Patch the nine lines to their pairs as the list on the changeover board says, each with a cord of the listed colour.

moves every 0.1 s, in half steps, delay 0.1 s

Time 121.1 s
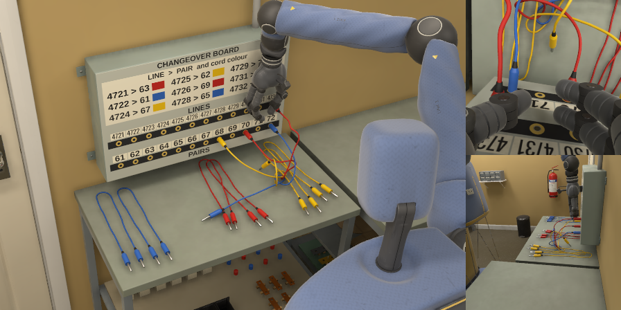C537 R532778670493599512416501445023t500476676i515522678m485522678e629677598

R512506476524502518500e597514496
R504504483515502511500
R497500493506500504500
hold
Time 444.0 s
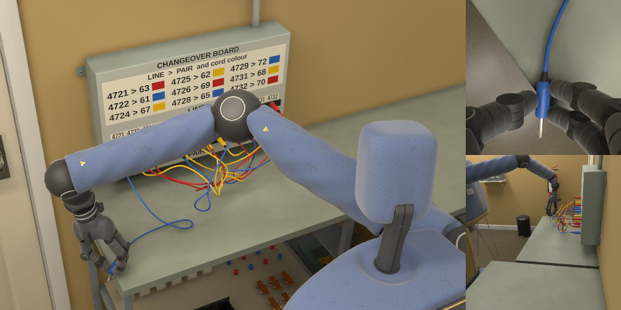C537 R427825551527596498595473486011t500482676i515516678m485516678e508702550

hold
R502498499498500501500
R503500501492498501500e501504504
R503502501486498501500
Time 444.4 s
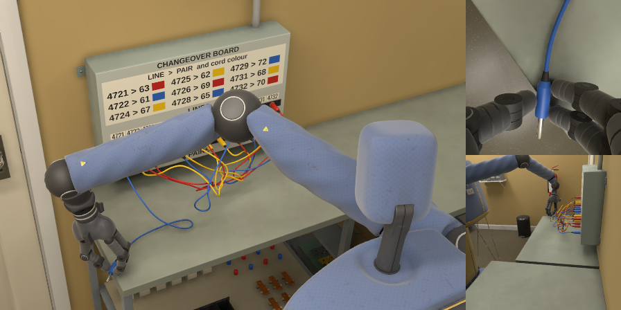C537 R427825551526596495596473488013t500481676i515517678m485517678e509702550

R501504504483498500500e501506502
R501504504487498501500
hold
hold
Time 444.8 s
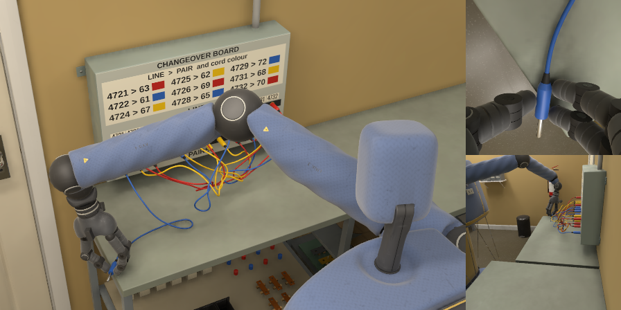C537 R427826552526596487596473491014t500481676i515518678m485517678e509702551

Rt500498500i500501500m500497500
Rt500498501m500496501
hold
Ri500502501m500495500
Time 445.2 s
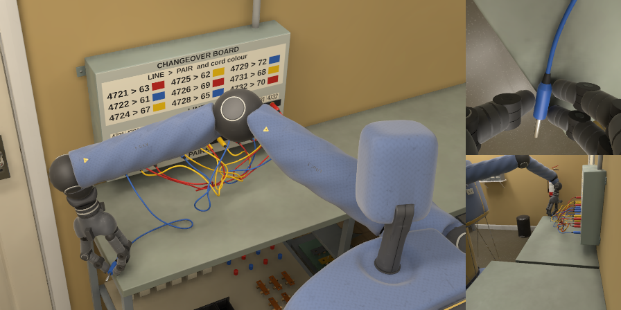C537 R427826552526596487596473491014t500479677i515518677m485514679e509702551

Rm500494499
Rm500493499
Rt500503499i500499500m500496499
Rt500510496i500494498m500493496
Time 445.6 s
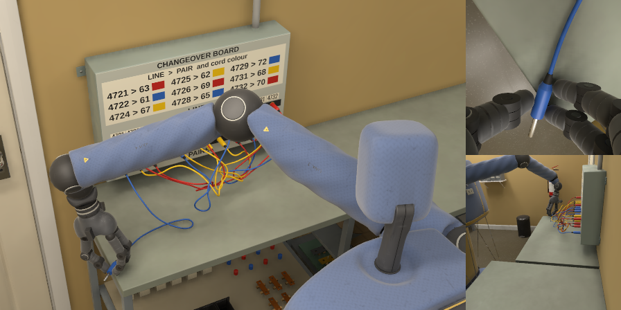C537 R427826552526596487596473491014t500479677i515519678m485512679e509702551

Rt500515494i500490496m500488494
Rt500516494i500488496m500487494
R501500497t500514494
hold
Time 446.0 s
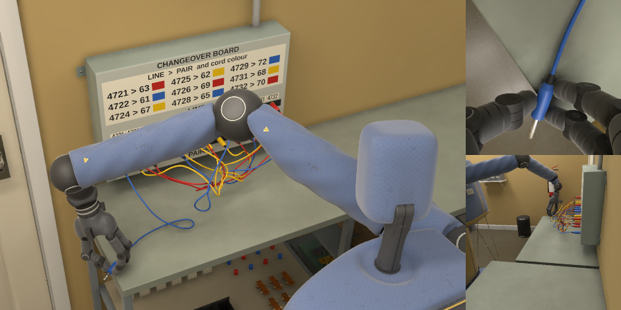C537 R427826552526596487596473491010t500482676i515518677m485511678e509702551

hold
hold
R501486497501502504500t500517493i500486495m500484493
R504468499503506507500i500485495
R509444507504516511500t500513495i500490497m500487495
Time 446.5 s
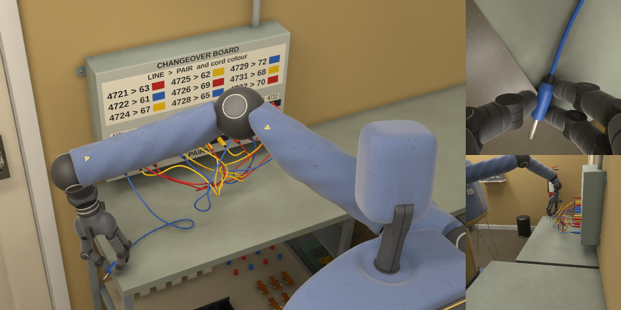C537 R427823552524596488596475488009t500482676i515517677m485511678e512700554

R515424516507526517500t500512495i500491497m500488495
R521412532510540520500t500513495i500490497m500487495e590436570
R529408545513552521500t500512495i500491496m500488495e598436569
R531414550511560517500t500514494i500489496m500486494e595456566
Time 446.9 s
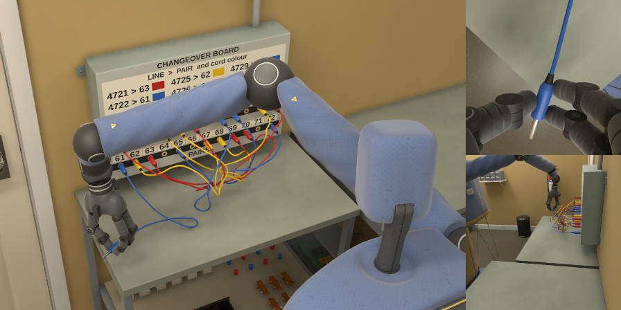C537 R431805559507599492591490459010t500482676i515518677m485511678e532686568

R530424555510562513500t500516493i500487495m500485493
R528432555508564510500t500518492i500486495m500483493e565466532
R528440554506566504500e549462515
R526446550503566501500e536472509
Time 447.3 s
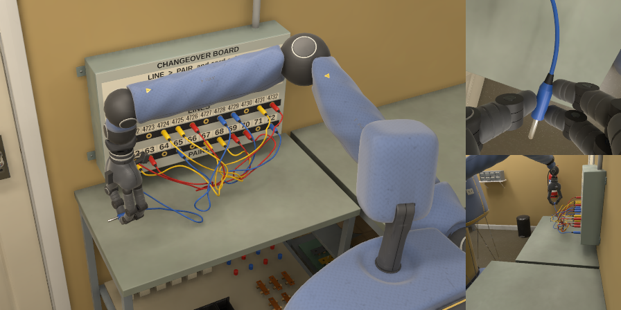C537 R438790572497600498561500420009t500482676i515517677m485511678e548677577

R526452548500566500500e529470502
R524452551500566500500e525476503
R524452551502566499500e522474500
R524456549499566498500e517474495
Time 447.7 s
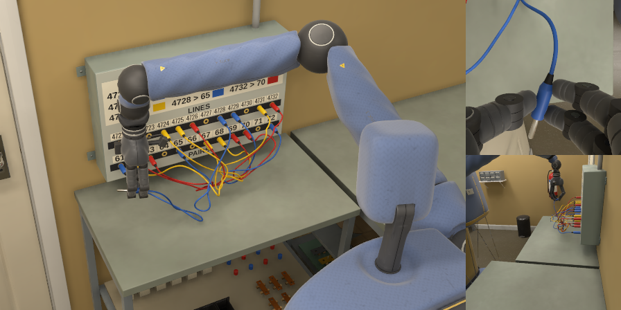C537 R444780584496600500514500401009t500482676i515517677m485511678e556671578

R519458548499566498500e512484497
R514468551502566499500e506486493
R508474553502566499500e497492493
R501480556502566499500e487498490
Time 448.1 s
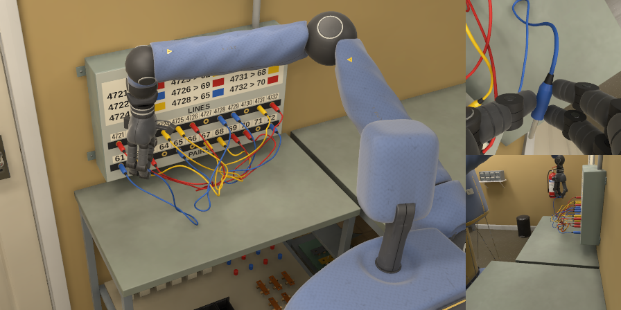C537 R447772596497600501463500407009t500482676i515517677m485511678e558666576

R494492561502564499500e477506490
R484508569502558499500e462532496
R476520574500552500500e450550498
R477526561500536500500
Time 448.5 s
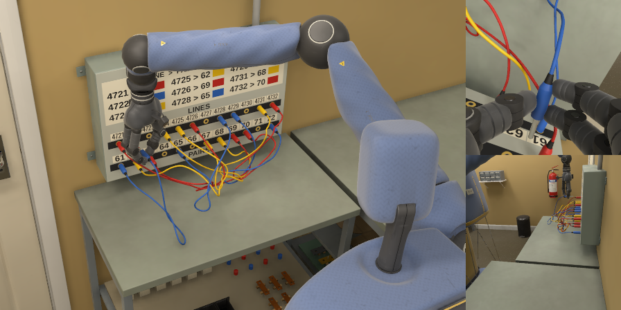C537 R444774611498600502426499433009t500482676i515517677m485511678e551671575

R481520538503518501500
R491508514
R498500501t500516493i500488495m500485493
R500498496502500499500t500512495i500491496m500489495
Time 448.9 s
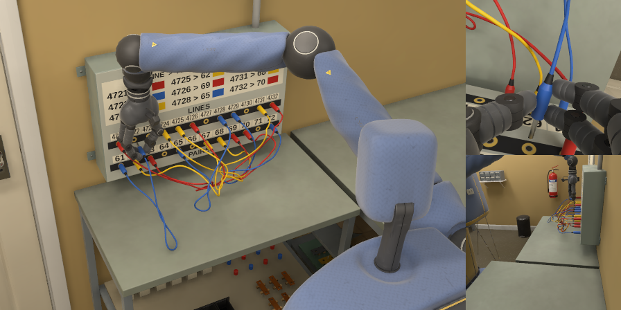C537 R442777617498600503421500439009t500482676i515517677m485511678e548675575

hold
R497500499
R493498509500496500500
R488498518497492499500
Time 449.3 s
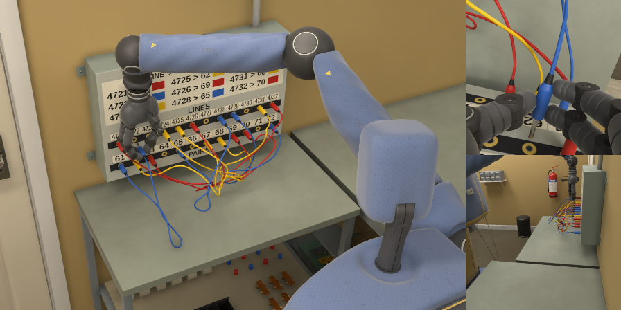C537 R441777618498600503421500438010t500482676i515517677m485511678e546676575

R486498519
R488498518
R491496514503502501500
R492500512504508500500t500514494i500489496m500487495
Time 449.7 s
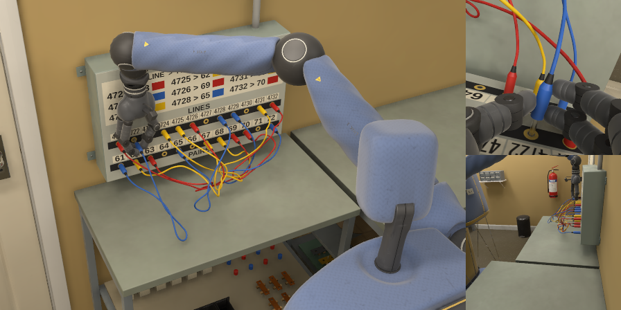C537 R439777623498600502422500437010t500482676i515517677m485511678e541678572

R495498509505514502500t500513495i500490496m500488495
R496500506506518504500t500515494i500488496m500486494
R497500503503512503500t500517493i500487495m500484493
Rt500518492m500483492
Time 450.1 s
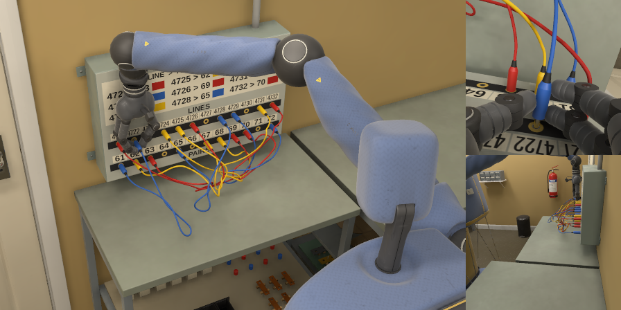C537 R438777624497600505417500445009t500482676i515516676m485512678e542679573

hold
hold
hold
hold
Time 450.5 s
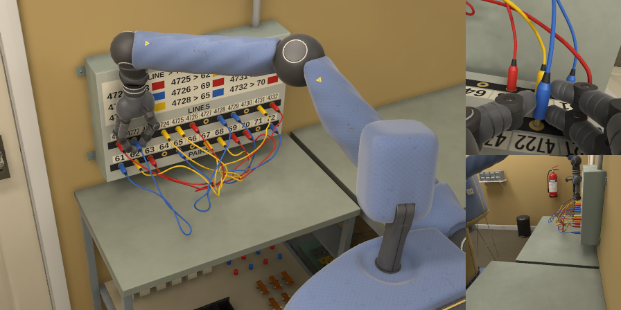C537 R438777624497600505416500445009t500482676i515515676m485512678e542679573

R503500492505502502500t500517493i500490496m500484493
R506502487508502503500t500508497i500495498m500493497
R509502484507502506500t500499500i500501500m500499500
R510500483507502506500t500498500i500502500m500501500
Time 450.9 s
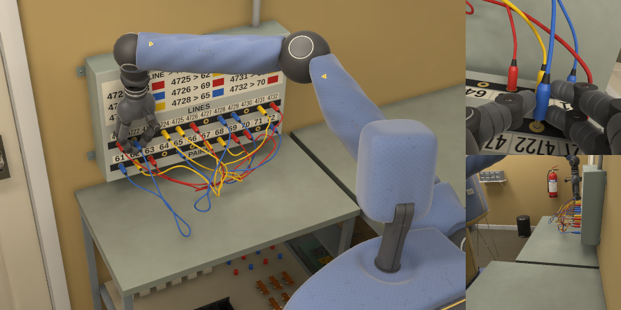C537 R439777624494599509416500446011t500481676i515516676m485513678e548677576

R507498484t500512495i500493498m500488495
Rt500528487i500482493m500477489
Rt500537479i500473488m500467483
Rm500467482
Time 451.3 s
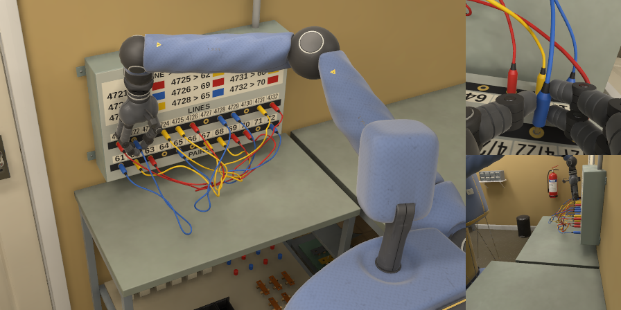C537 R439777622493599511416500446007t500484675i515513676m485513678e550676578

Rt500531483i500478490m500470484
Rt500527486i500482492m500474488
R497498499t500524488i500484493m500476489
R495496504
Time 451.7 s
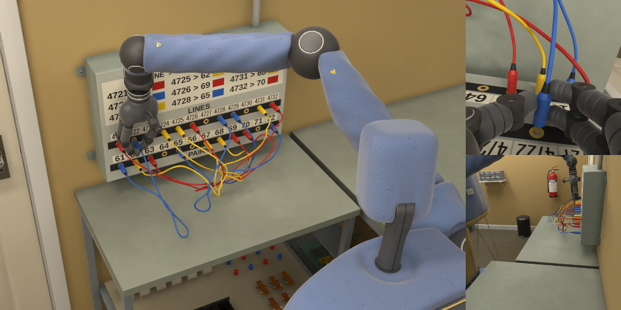C537 R439777622493599511416500446007t500484675i515513676m485513678e550677578

R494496511t500526486i500482492m500475488
R491498514t500530484i500480491m500472486
R489496515t500533481i500477489m500469484
R489496515t500535480i500475488m500468483
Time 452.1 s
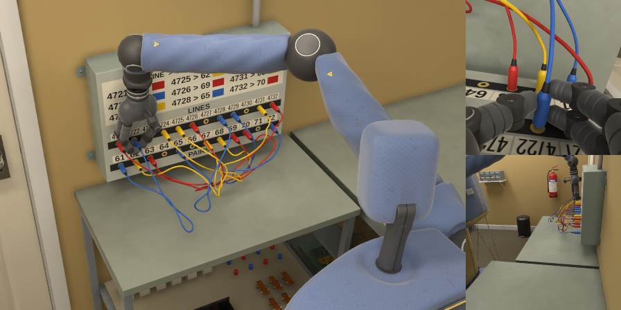C537 R438777624493599511416500446007t500484675i515513676m485513678e548678577

R492496512
R494496507
hold
hold
